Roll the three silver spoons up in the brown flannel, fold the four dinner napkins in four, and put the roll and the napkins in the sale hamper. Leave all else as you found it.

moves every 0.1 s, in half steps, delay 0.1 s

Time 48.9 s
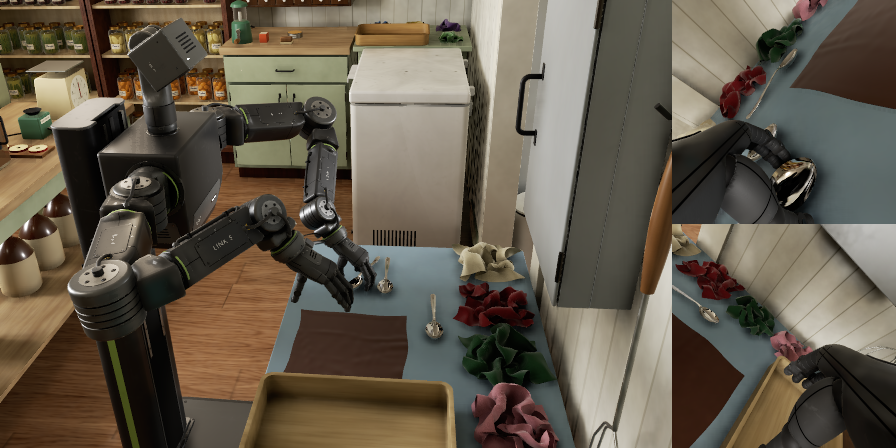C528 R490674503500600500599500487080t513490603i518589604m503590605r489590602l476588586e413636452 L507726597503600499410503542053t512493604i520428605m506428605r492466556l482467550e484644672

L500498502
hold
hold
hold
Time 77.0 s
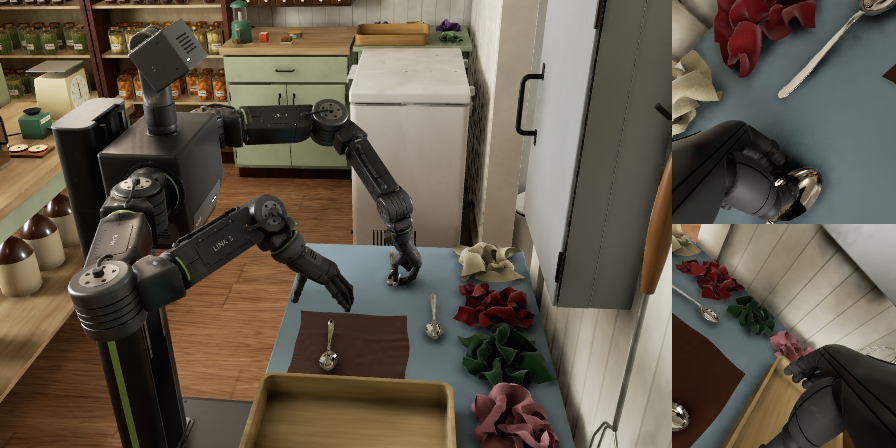C528 R490674503500600500599500487080t513490603i518589604m503590605r489590602l476588586e413636452 L534726599455589504411455507000t514465602i519453604m505453604r492464548l482465544e492640653

Lt502487494i499508497r500500499
Lt502486494m500508496
hold
Li499508497
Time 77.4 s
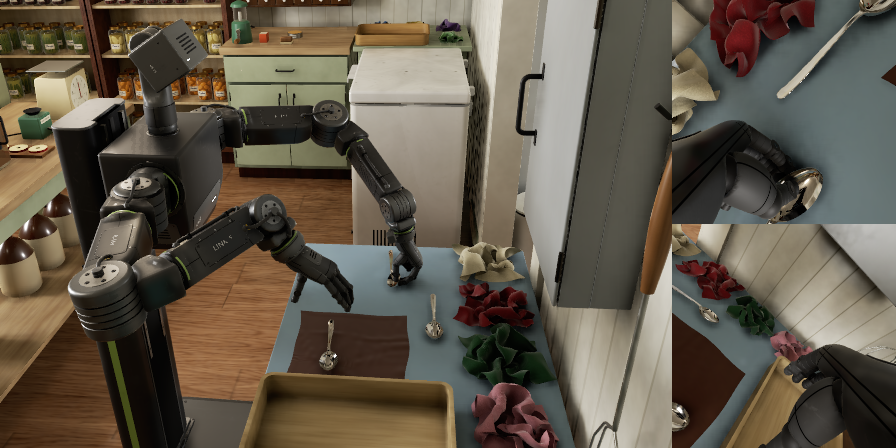C528 R490674503500600500599500487080t513490603i518589604m503590605r489590602l476588586e413636452 L534726599453588504412453507000t514464602i519453605m505454604r492464547l482465543e492640652

hold
hold
L498494500
L496486501
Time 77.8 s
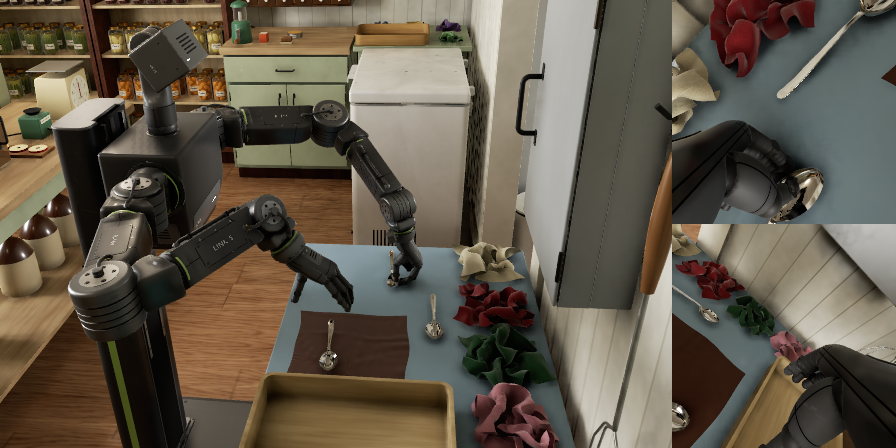C528 R490674503500600500599500487080t513490603i518589604m503590605r489590602l476588586e413636452 L534726599454588504412453507000t514464602i520454605m506454604r492464547l482465543e492640652

L496478499
L496472499
L496470497
L493472495
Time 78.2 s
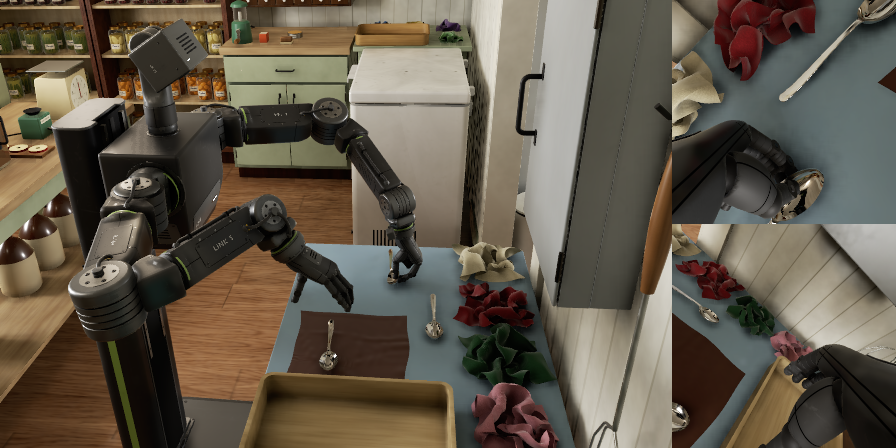C528 R490674503500600500599500487080t513490603i518589604m503590605r489590602l476588586e413636452 L534723599454589504412454507000t514465602i520454605m506454604r492464547l482465543e492639653

L491472491500500502500
L488474483
L482476470
L474478455501502504500
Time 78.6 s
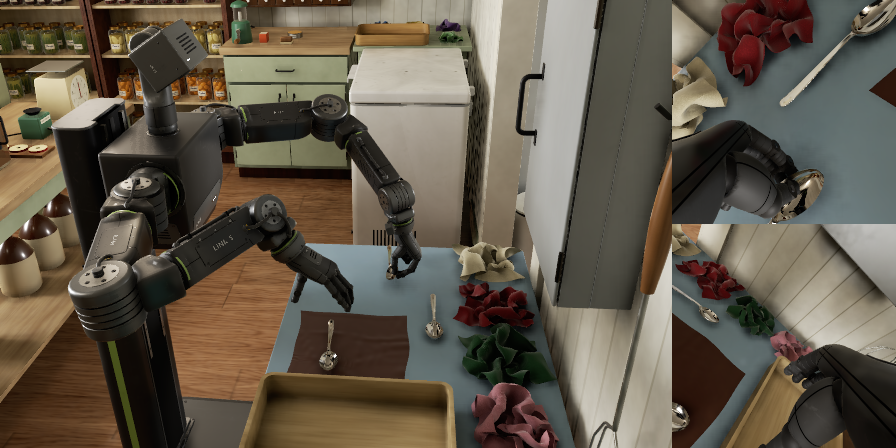C528 R490674503500600500599500487080t513490603i518589604m503590605r489590602l476588586e413636452 L533719597453588504412453507000t514465602i520454605m506454604r492464547l482465543e492637653

L466478440e509486461
L463478430501502504500
L457480421501502506500
L455480415
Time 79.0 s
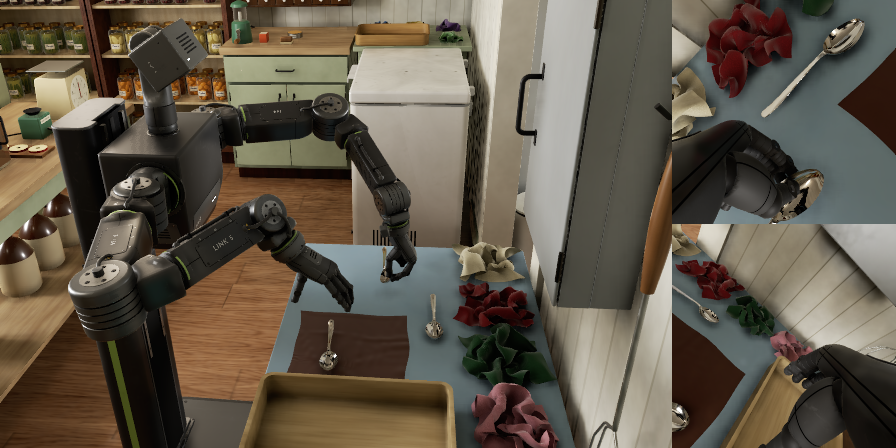C528 R490674503500600500599500487080t513490603i518589604m503590605r489590602l476588586e413636452 L528716588452587505413451508000t514465602i520454605m506454604r492464547l482465543e493635649

L452484411501500506500
L450486410501500506500
L450490410499500506500e505502429
L452492413499500506500e503502429
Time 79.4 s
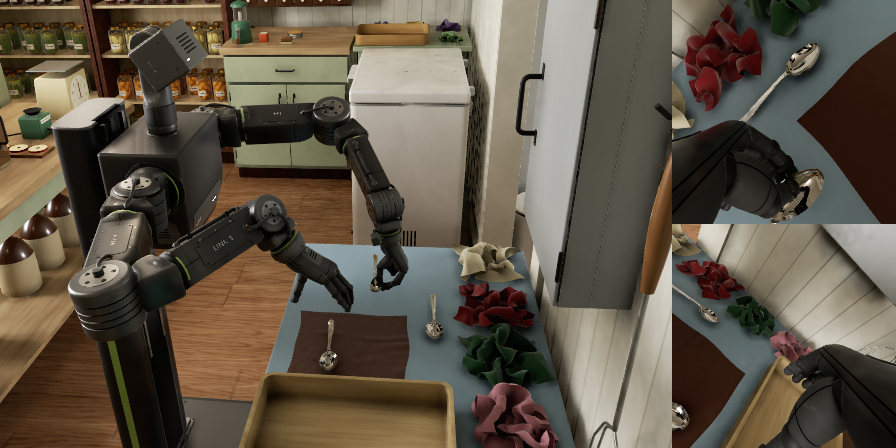C528 R490674503500600500599501487080t513490603i518589604m503590605r489590602l476588586e413636452 L521713574449586505414449508000t514465602i520454605m506454604r492464547l482465543e495634640

L453494415499500506500e501504427
L455496417501500508500
L452500413501498508500
L452500411501498508500
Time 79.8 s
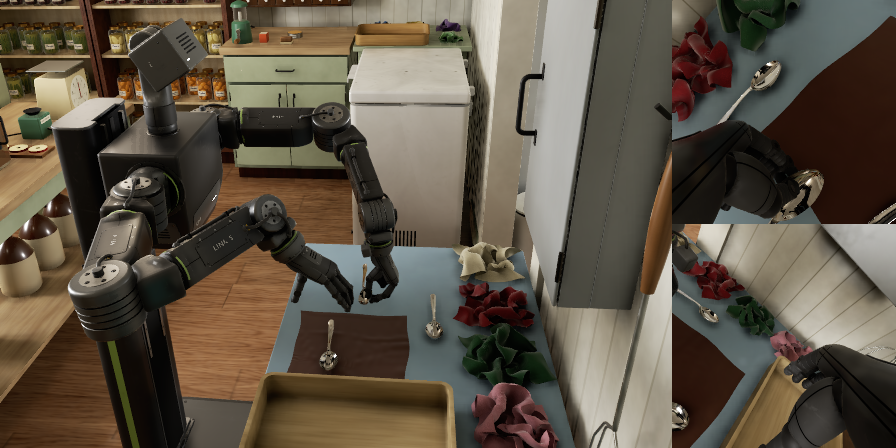C528 R490674503500600500599500487080t513490603i518589604m503590605r489590602l476588586e413636452 L514713561446584506416446507000t514465602i520454605m506454604r492464547l482465543e495635629

L448502408499496508500t502485493i499507498m498508496l500499500
L448504408499496508500
L448504408499496508500e480540422
L450506412499496508500e476556426
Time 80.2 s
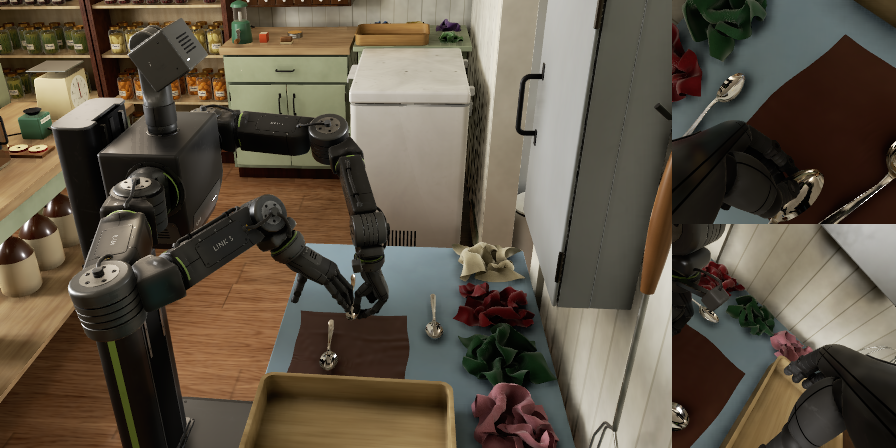C528 R490674503500600500599501487080t513490603i518589604m503590605r489590602l476588586e413636452 L507713547442581505419442506000t514464602i520454605m505454604r492464547l481465543e493638617

L453506417499496508500e473562433
L458506425499496508500e469560435
L463506436t502484493i498508497m500509496e472540437
L469508446501498506500e470528439
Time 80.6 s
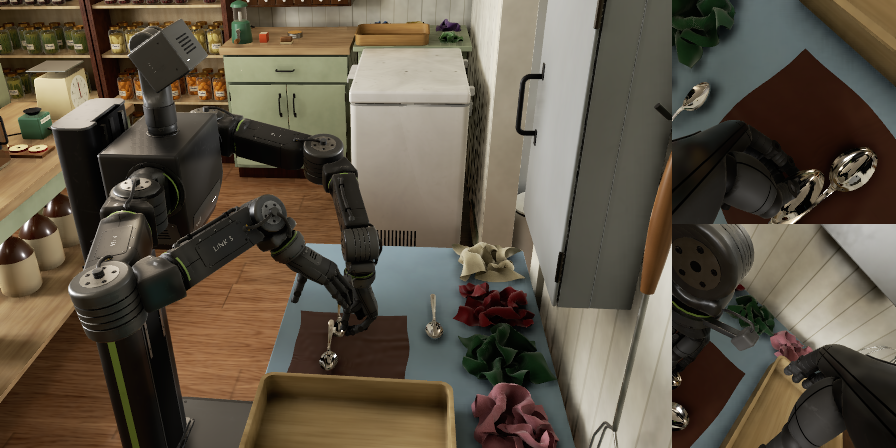C528 R490674503500600500599500487080t513490603i518589604m503590605r489590602l476588586e413636452 L500714534438579504421438504000t514464602i520454605m504454604r492464547l481465543e490646607

L476512455
L481514462501500504500
L484520470
L487522476498500502500
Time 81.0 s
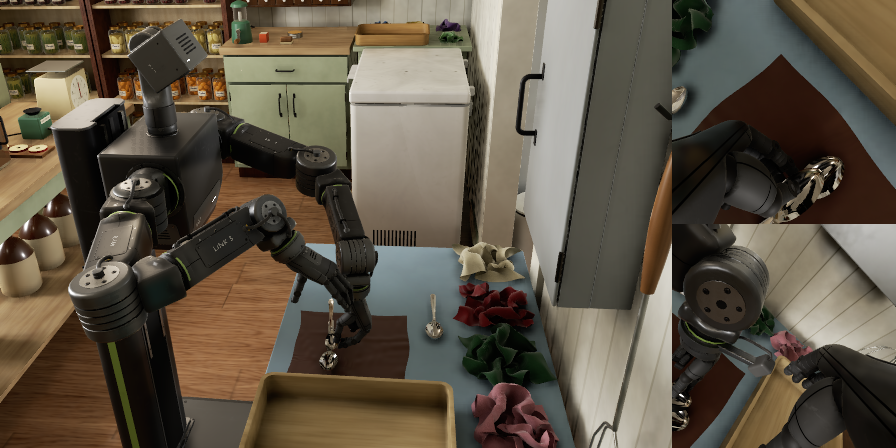C528 R490674503500600500599500487080t513490603i518589604m503590605r489590602l476588586e413636452 L497716526436577504423436504000t514464603i520454605m505455604r492464547l481465543e485650598

L489522481
L492518487
L495512493
hold
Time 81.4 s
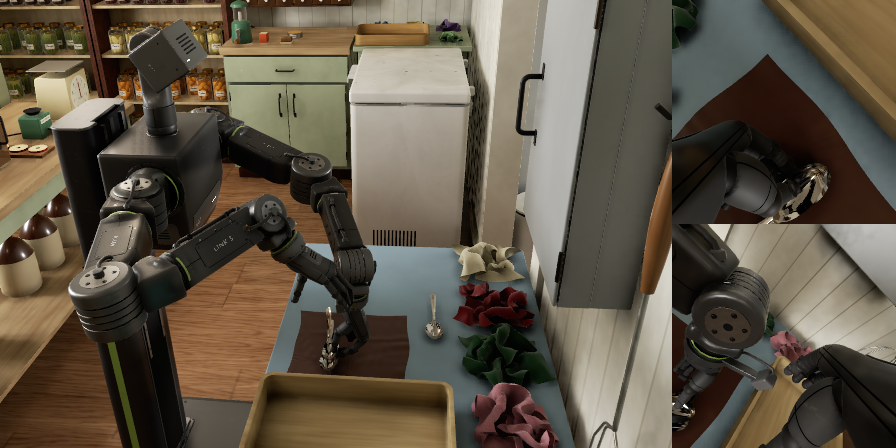C528 R490674503500600500599500487080t513490603i518589604m503590605r489590602l476588586e413636452 L495720523436576504424436504000t514464603i520454605m505455604r492464547l481465543e482652594

hold
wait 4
L499498504
hold
hold
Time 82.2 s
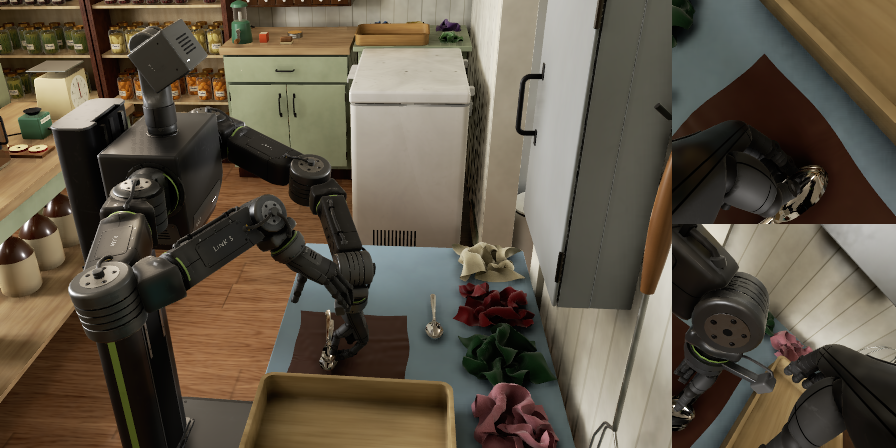C528 R490674503500600500599500487080t513490603i518589604m503590605r489590602l476588586e413636452 L495720523436577503424436504000t514464603i520454605m505455604r492464547l481465543e482653593

L499498504
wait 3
L498500502
L498504502500502500500
L498508502
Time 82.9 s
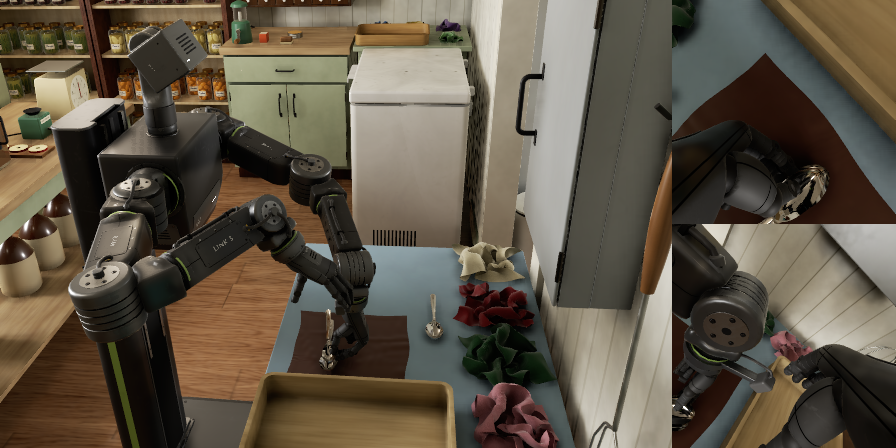C528 R490674503500600500599500487080t513490603i518589604m503590605r489590602l476588586e413636452 L495720523436577503424436504000t514464603i520454605m505455604r492464547l481465543e482653594

L498512502500504500500
L498512502500504500500
L498510502
hold
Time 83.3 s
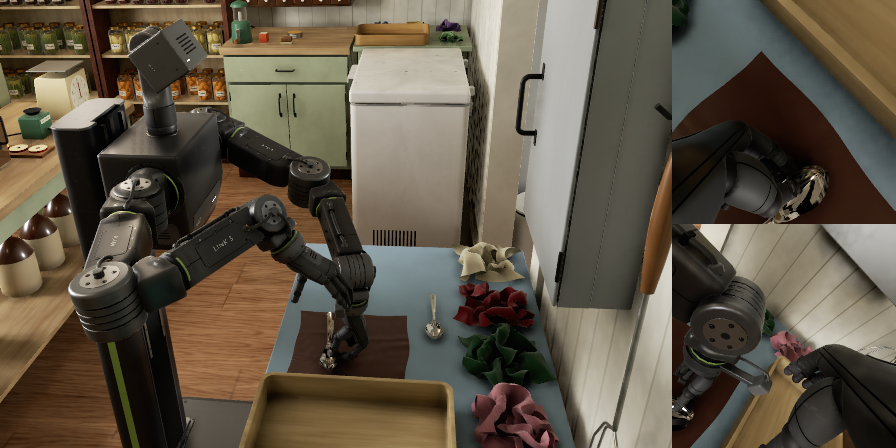C528 R490674503500600500599500487080t513490603i518589604m503590605r489590602l476588586e413636452 L495722523436576505424436505000t514464603i520454605m505455604r492464547l481465543e481654593

L498502502500502500500
hold
hold
hold
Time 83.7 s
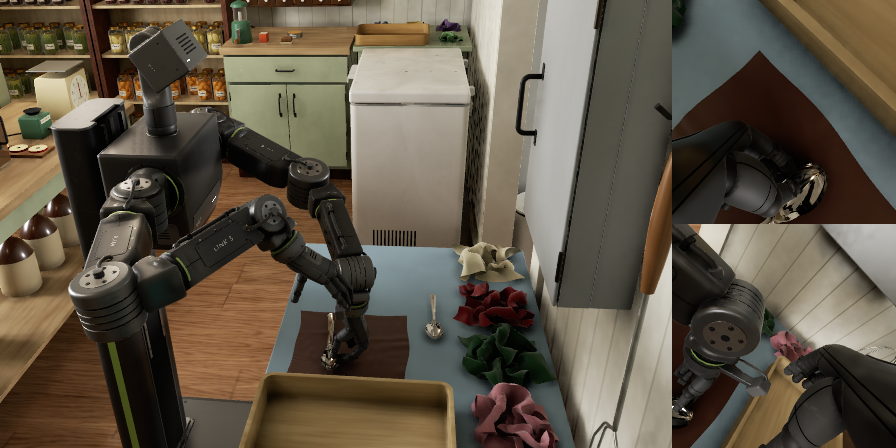C528 R490674503500600500599500487080t513490603i518589604m503590605r489590602l476588586e413636452 L495723523436576505424435506000t514464603i520454605m505455604r492464547l481465543e481655592

hold
Lt501491497i499504499m500505498
Lt500501500i500501500m500501500
L498496500i500499500m500499500
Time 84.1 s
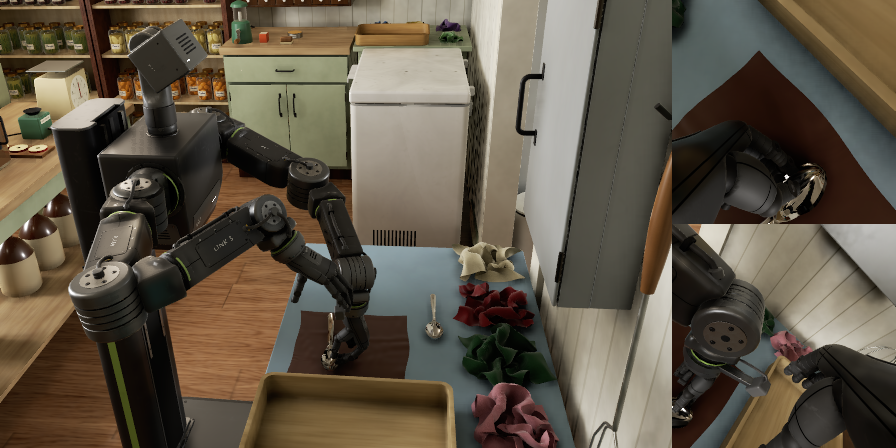C528 R490674503500600500599500487080t513490603i518589604m503590605r489590602l476588586e413636452 L495723523436576505424435506000t514465603i520453605m505454605r492464547l481465543e481655592

Lt500501500i500498500m500498500
L500494500t500498499i500500499m500500499
L502494502t500499500i500499500m500500499
L502490502500500498500t500505500i500493500m500495500r500500501l500500501
